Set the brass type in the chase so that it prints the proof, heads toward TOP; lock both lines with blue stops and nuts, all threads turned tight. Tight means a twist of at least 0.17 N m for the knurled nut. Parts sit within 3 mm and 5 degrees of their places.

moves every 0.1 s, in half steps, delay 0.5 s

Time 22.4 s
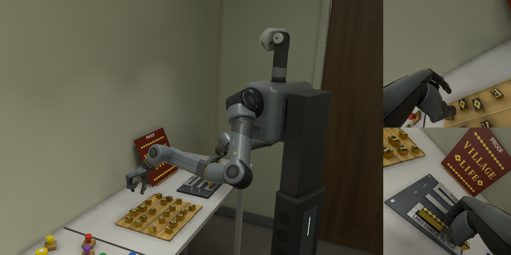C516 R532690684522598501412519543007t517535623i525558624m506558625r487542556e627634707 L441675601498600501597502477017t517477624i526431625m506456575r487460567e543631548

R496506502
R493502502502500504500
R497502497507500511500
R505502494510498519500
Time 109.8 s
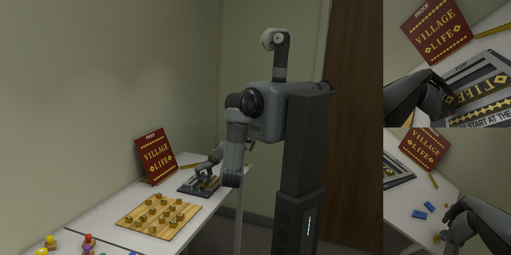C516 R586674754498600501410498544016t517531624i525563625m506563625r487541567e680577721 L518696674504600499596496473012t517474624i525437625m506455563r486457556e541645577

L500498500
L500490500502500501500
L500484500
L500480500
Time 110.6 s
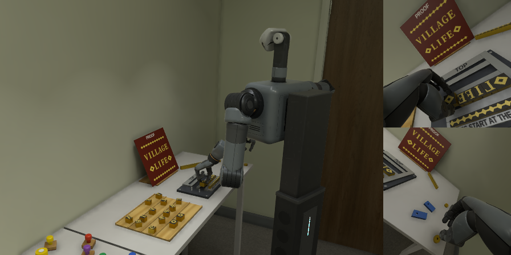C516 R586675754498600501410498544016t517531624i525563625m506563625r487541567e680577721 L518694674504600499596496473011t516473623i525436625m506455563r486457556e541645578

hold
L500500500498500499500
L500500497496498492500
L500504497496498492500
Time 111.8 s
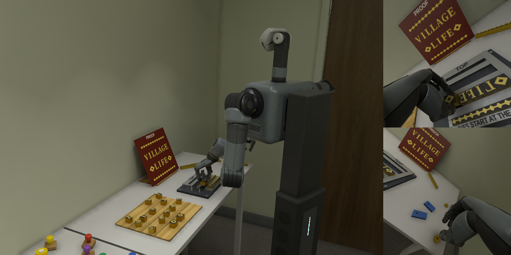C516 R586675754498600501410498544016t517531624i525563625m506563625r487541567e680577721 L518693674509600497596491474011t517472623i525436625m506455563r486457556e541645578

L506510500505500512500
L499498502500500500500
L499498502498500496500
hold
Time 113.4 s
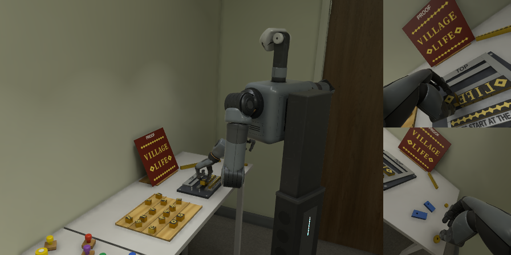C516 R586675754498600501410498544016t517531624i525563625m506563625r487541567e680577721 L518692674504600499597496474011t517473623i525436625m506455563r486457556e542645578

L500496500
L500484497
L495474491
L484470469500498503500
L475474445t501489497
L467488428502496504500e492476428
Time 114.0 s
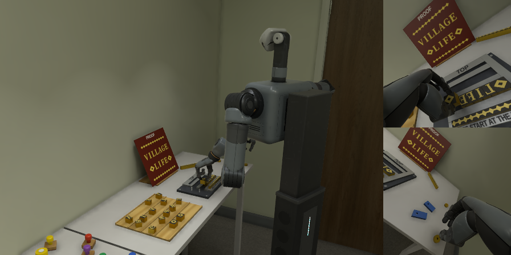C516 R586675754498600501410498544016t517531624i525563625m506563625r487541567e680577721 L518691674504600499597496474011t517473623i525436625m506455563r486457556e542645578

L460502417503494505500e492468420
L458510413500494506500e496462418
L460516417500494506500e501458425
L466530432500494506500e502464442
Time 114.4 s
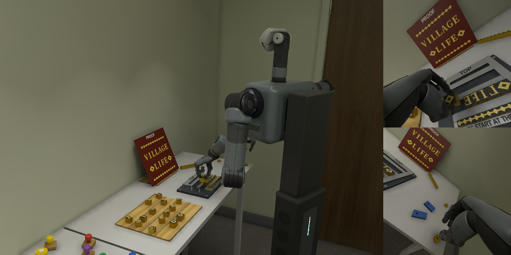C516 R586675754498600501410498544016t517531624i525563625m506563625r487541567e680577721 L516687672503600499597497475011t517473623i525436625m506455563r486457556e542644575

L474542450502494504500e501476462
L486542473500496503500
L496532489500498503500
L500514497
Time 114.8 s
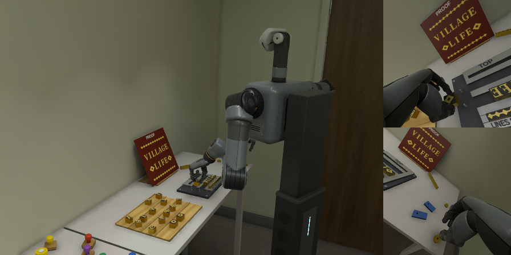C516 R586675754498600501410498544016t517531624i525563625m506563625r487541567e680577721 L508686655500600501598500478011t516472623i525436625m506455563r486457556e541638559

L500504500
hold
hold
hold
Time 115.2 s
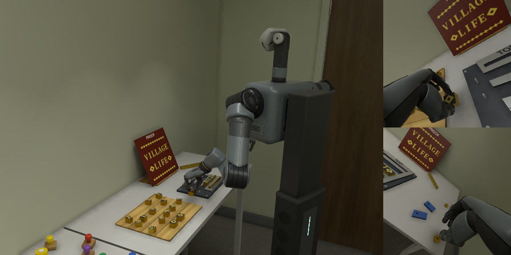C516 R586675754498600501410498544016t517531624i525563625m506563625r487541567e680577721 L503694643498600501598503482011t516472623i525436625m506455563r486457556e541632550

L500502500
L500506500
L500510500t503489498i499511497
L500510500
L500508500
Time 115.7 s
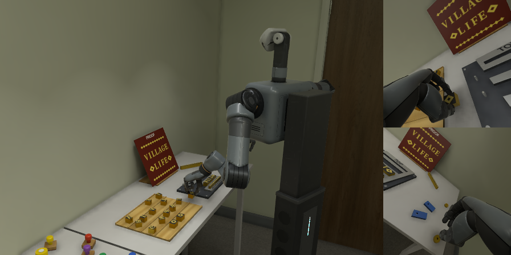C516 R586675754498600501410498544016t517531624i525563625m506563625r487541567e680577721 L503697643497600502598503482011t516472623i525436625m506455563r486457556e542632550

L500508500
L500508500
L500508500
hold
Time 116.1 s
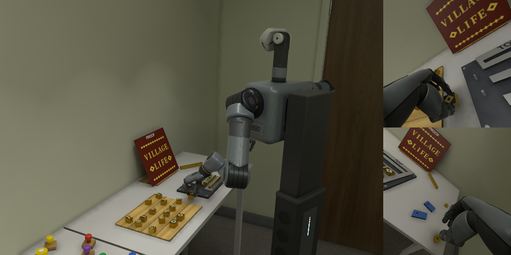C516 R586675754498600501410498544016t517531624i525563625m506563625r487541567e680577721 L502698643497600502598503482011t516472623i525436625m506455563r486457556e542633551

hold
hold
L500500500t501495499i499506499
Lt499500500i500501500
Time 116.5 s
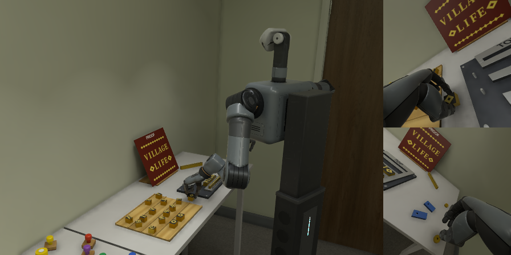C516 R586675754498600501410498544016t517531624i525563625m506563625r487541567e680577721 L502700643497600502598503482011t517472623i525436625m506455563r486457556e542633551

Lt500501500i500499500
Lt500502500i500499500
Lt501502500i500498500
Lt500503500i500498500
Lt500505500i500494499m500501504r500501504
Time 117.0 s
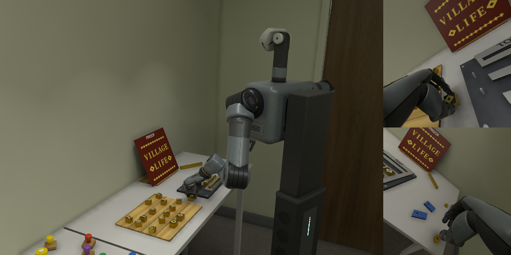C516 R586675754498600501410498544016t517531624i525563625m506563625r487541567e680577721 L502701643497600502598503482011t517472623i525435625m506455563r486457556e542633551

Lt500503500i500496499m500502507r500501505
Lm500501508r500501505
Lm500500507r500501505
Lr500501505
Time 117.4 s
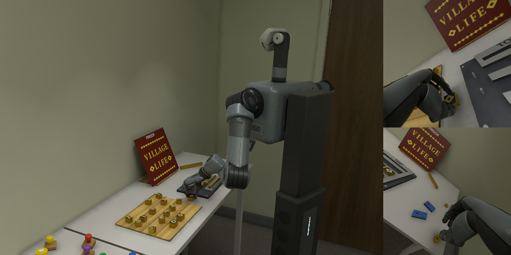C516 R586675754498600501410498544016t517531624i525563625m506563625r487541567e680577721 L502701643497600502598503482014t516474623i525433626m506455563r486457556e542633551

Lm500500503r500501504
Lr500501503
hold
hold
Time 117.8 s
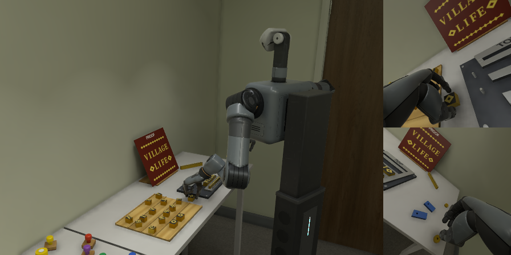C516 R586675754498600501410498544016t517531624i525563625m506563625r487541567e680577721 L502701643497600502598503482019t516478623i526429625m506457569r487458561e542633551

L500488500
L500476500
L501464498
L501460498e495494493
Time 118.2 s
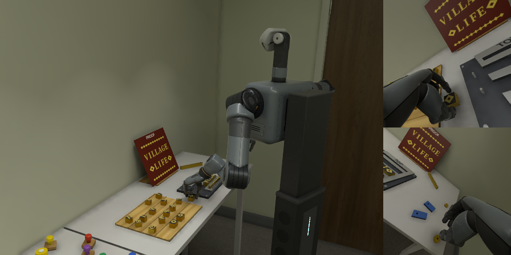C516 R586675754498600501410498544016t517531624i525563625m506563625r487541567e680577721 L502701643497600502598503482019t516478623i526429625m506456574r487460566e542633551

L500464500
L500474500
L500486500
hold
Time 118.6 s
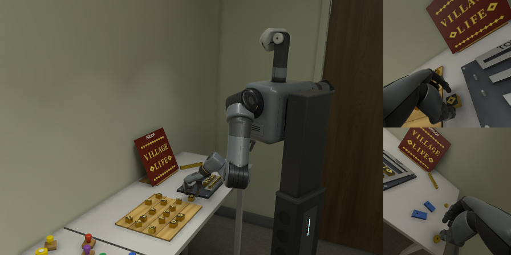C516 R586675754498600501410498544016t517531624i525563625m506563625r487541567e680577721 L502697643497600502598503482019t516478623i526429625m506456574r487460567e542633551

hold
hold
L498490499
L497484500498498499500
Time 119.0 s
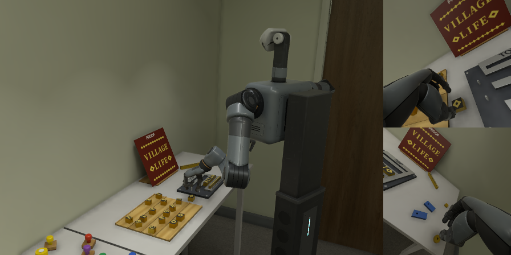C516 R586675754498600501410498544016t517531624i525563625m506563625r487541567e680577721 L503690643497600502598503482019t516478623i526429625m506456574r487460567e541632549

L497496500
L496508502500498500500
L497508500
hold
hold
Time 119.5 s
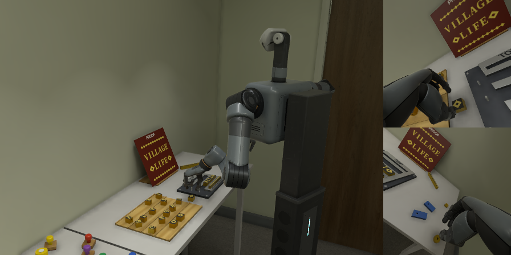C516 R586675754498600501410498544016t517531624i525563625m506563625r487541567e680577721 L502689643497600502598504482019t516478623i526429625m506456574r487460567e541632549

L501516498
L501532498
L500540500
L499540502500502500500
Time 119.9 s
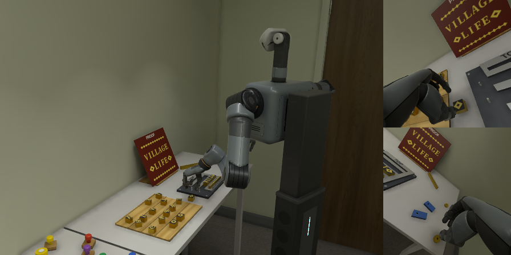C516 R586675754498600501410498544016t517531624i525563625m506563625r487541567e680577721 L502690643497600501599503484019t516478623i526429625m506456574r487460567e542632550

L500534500
L500522500e495500503
L500510500e493500502
L500504500
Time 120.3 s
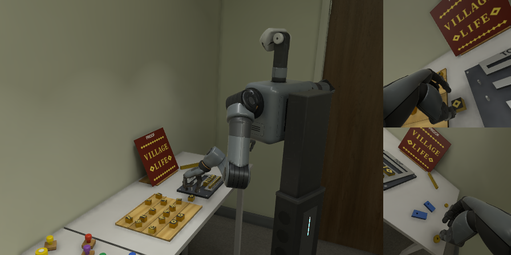C516 R586675754498600501410498544016t517531624i525563625m506563625r487541567e680577721 L502693643497600501599503484019t516478623i526429625m506456574r487460567e542632550

hold
Lt501498500i500502500
Lt501495500i500505500
hold
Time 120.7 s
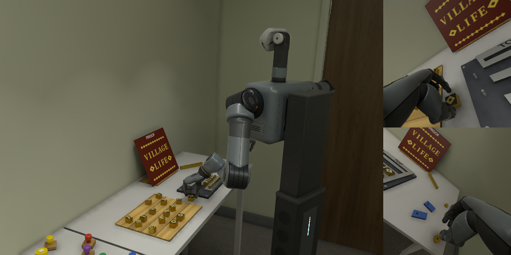C516 R586675754498600501410498544016t517531624i525563625m506563625r487541567e680577721 L502700643497600501598503483019t516478623i526429625m506456574r487460567e542633551

Lt500496500i500505500
Lt500502500i500505500
Li500505500
Lt500498499i500502499
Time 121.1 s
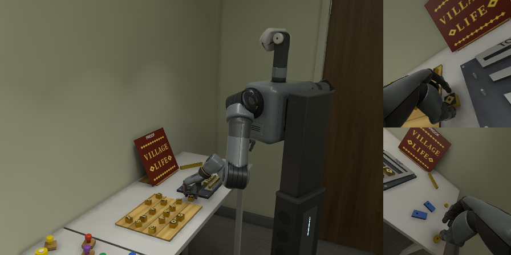C516 R586675754498600501410498544016t517531624i525563625m506563625r487541567e680577721 L502701643497600501598503483018t517477623i526429625m506456574r487460567e541633552

Lt500492499i499505498m500500499r500500498
Lt501488498i500508497m500500497r500500497
hold
Li499510497m500500497r500500497
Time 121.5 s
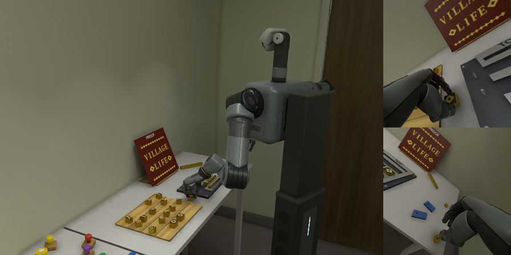C516 R586675754498600501410498544016t517531624i525563625m506563625r487541567e680577721 L502701643497600501598503483013t517475624i525435625m506456574r487460567e541633551

Lm500500497r500500497
Lm500500497
Lm500500497r500500497
hold
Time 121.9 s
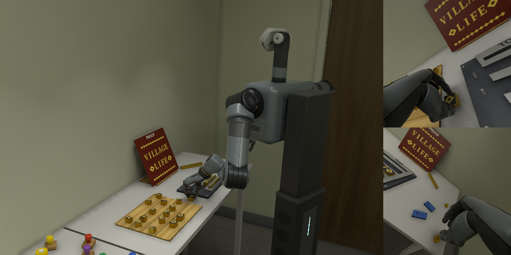C516 R586675754498600501410498544016t517531624i525563625m506563625r487541567e680577721 L502701643497600501598503483011t516473623i525436624m506456573r487460565e541633551

L500496500m500500497r500500497
L500486500
L502470501
L503448505500500497500t502490498m500499498r500499499
L507432514498500496500
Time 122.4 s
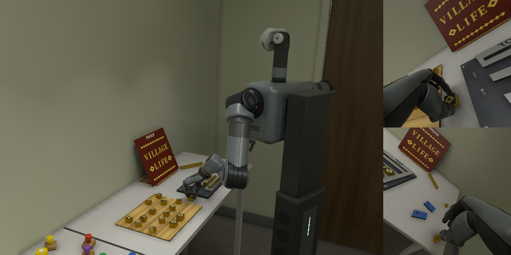C516 R586675754498600501410498544016t517531624i525563625m506563625r487541567e680577721 L502701643497600501598503483010t516473623i525436624m506456569r487460561e541633551

L522438542497502495500e496520533
L537460571498502493500m500499499r500499499e494538566
L543482589496502492500e498546587
L547498594496502492500
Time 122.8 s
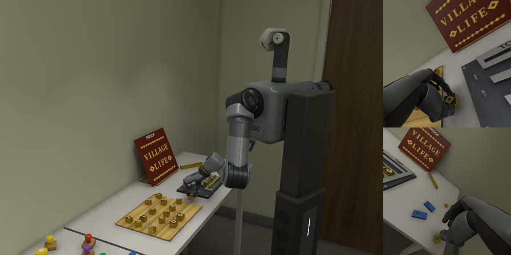C516 R586675754498600501410498544016t517531624i525563625m506563625r487541567e680577721 L502698643497600501598503483011t516473623i525437624m506456566r487460558e541633551

L546508588498502493500
L541516576497502495500
L525522547498502496500
L512524523
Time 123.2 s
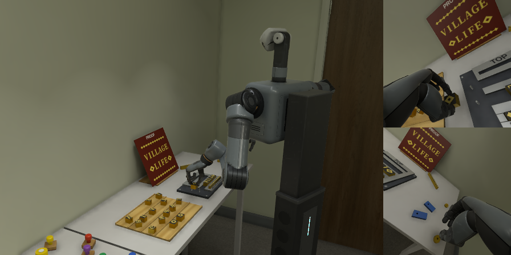C516 R586674754498600501410498544016t517531624i525563625m506563625r487541567e680577721 L507686652501600500598499482011t516473623i525436624m506455564r487459558e541637558

L504516508
L500506500
hold
hold
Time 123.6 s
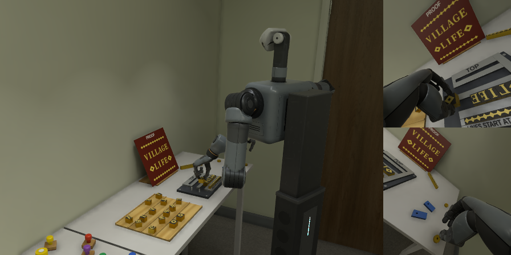C516 R586675754498600501410498544016t517531624i525563625m506563625r487541567e680577721 L516687670506600497598494481011t516473623i525436624m506455564r487458557e543645577

hold
L500504500498502499500
L500508500497502497500
L498510499
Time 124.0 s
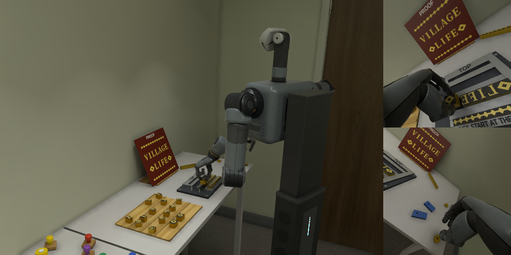C516 R586675754498600501410498544016t517531624i525563625m506563625r487541567e680577721 L518691673507600497598493480011t516473623i525436624m506455564r487458557e543645580

L500510500
L500510500
L502508501t503490498r500499499
L499508502
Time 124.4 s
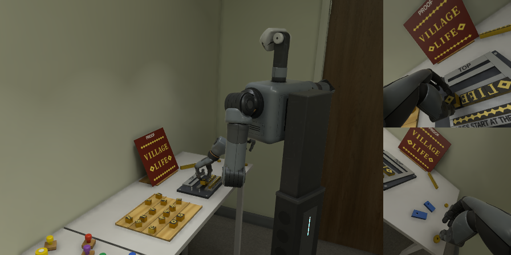C516 R586675754498600501410498544016t517531624i525563625m506563625r487541567e680577721 L518692673507600496598492480011t516473623i525436624m506455564r487458557e543645580

L497508503
L500506503500500503500
L503506503504500508500
L504508501507498511500
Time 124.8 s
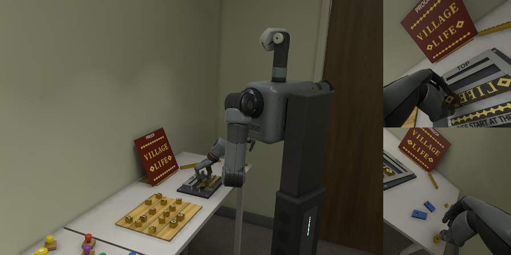C516 R586675754498600501410498544016t517531624i525563625m506563625r487541567e680577721 L518694673508600495598491480011t516473623i525436624m506455564r487458557e543645580

L504510498508498512500
L503508500505500509500e492498491
hold
L500502500500500503500
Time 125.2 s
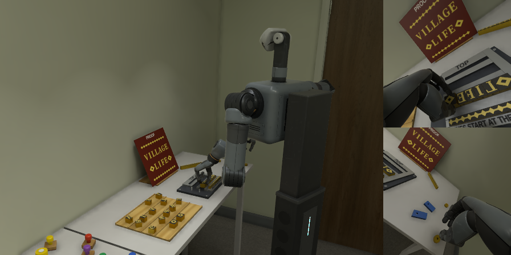C516 R586675754498600501410498544016t517531624i525563625m506563625r487541567e680577721 L518696674506600496598493480012t517474624i525437624m506455564r486457556e543645581

hold
L500500500500500500500
hold
hold
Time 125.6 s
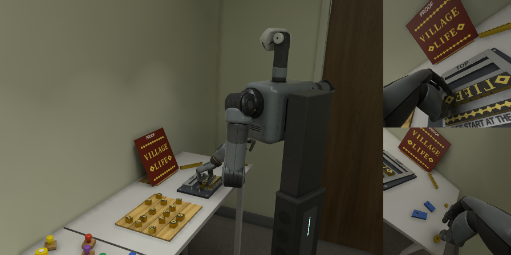C516 R586675754498600501410498544016t517531624i525563625m506563625r487541567e680577721 L518698674499600500598501480012t516474624i525437624m506455564r486457556e543645579

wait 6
Lt503492498i500506498
Lt501497500i500502500
Lt500501500i500499500
Lt500501500i500499500
Lt500502500i500498500
Lt500502500i500498500
hold
Lt500502500
hold
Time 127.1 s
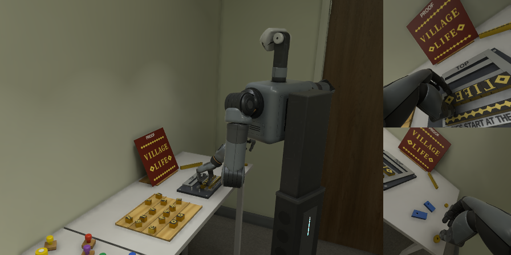C516 R586675754498600501410498544016t517531624i525563625m506563625r487541567e680577721 L519698674498600500598502480014t516475624i525436625m506455564r486457556e542645579

hold
L498484499t501502500
L497466495
L481450476t501500500i500499500m500501503r500501503
L462446455t500501500i500496500m500501507r500501505
L443462437m500502507r500501505
L431484424i501496500m500501507r500501505e475472427
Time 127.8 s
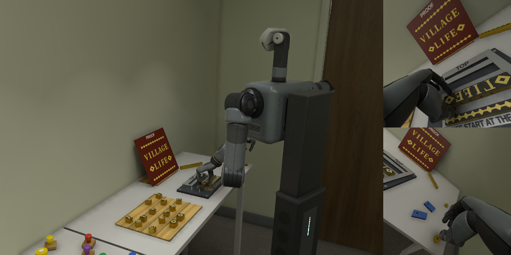C516 R586675754498600501410498544016t517531624i525563625m506563625r487541567e680577721 L518697674498600500598502480017t516477624i525433625m506455564r486457556e542645579

L426494417m500500505r500501505e475464421
L426496417502498501500r500501505e481458424
L428496418e485454427
L428496418m500500501e486450433
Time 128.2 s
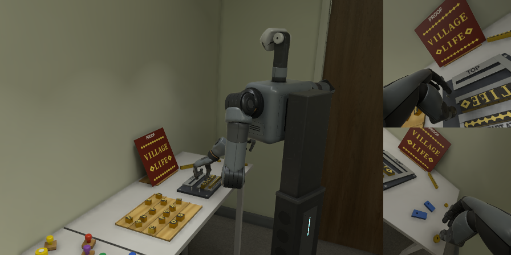C516 R586675754498600501410498544016t517531624i525563625m506563625r487541567e680577721 L513687667498600500598502480018t517478624i525431625m506456568r487458559e542644574

L428498418e487448437
L428498418e489446441
L428496418e493446447
L428496418500498503500e494446451
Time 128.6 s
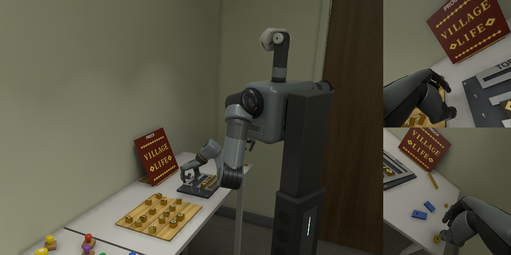C516 R586675754498600501410498544016t517531624i525563625m506563625r487541567e680577721 L497686650498600501598502481020t517479624i526428625m506456574r487460565e537636557

L428496418
L428498418
L431500421
L437506429e492462478
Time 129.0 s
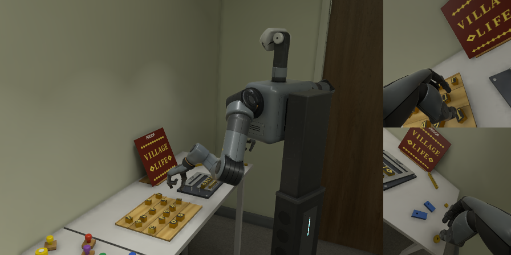C516 R586675754498600501410498544016t517531624i525563625m506563625r487541567e680577721 L481685632499600501598502481020t517479624i526428625m506456575r487460566e534625543

L456514453e492478488
L477518475
L492514491
hold
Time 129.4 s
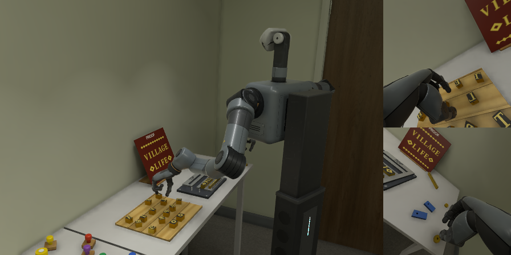C516 R586675754498600501410498544016t517531624i525563625m506563625r487541567e680577721 L466685614498600501598502481020t517479624i526428625m506456575r487460566e533614534

hold
L500500500
L500504500
L501516498502498501500
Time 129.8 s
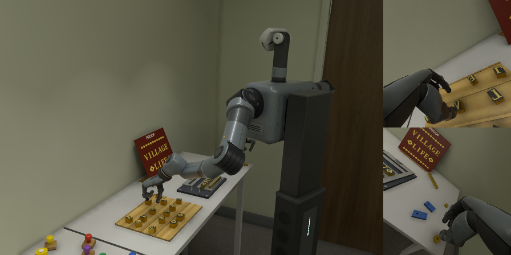C516 R586675754498600501410498544016t517531624i525563625m506563625r487541567e680577721 L457688605498600501598502482020t517479624i526428625m506456575r487460566e532609531

L501530498
L501538498
L500540497
L500532500
